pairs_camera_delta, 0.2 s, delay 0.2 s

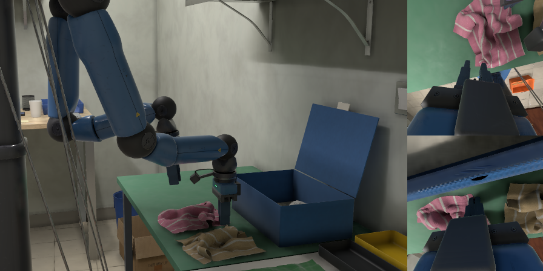R 61 253 1527, 0 98 18, 26 18 -95, 2. L -89 136 1588, 14 97 20, -15 22 -96, 25. Base. Camera 1334, 0 -98 -18

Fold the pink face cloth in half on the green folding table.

R: position x=-1 y=-2 z=+0 rotation rx=+0.2 ry=+0.6 rz=+0.4 grip=-2 | L: position x=+0 y=+0 z=+0 | base forward=+0 left=+0 turn_left=+0.0
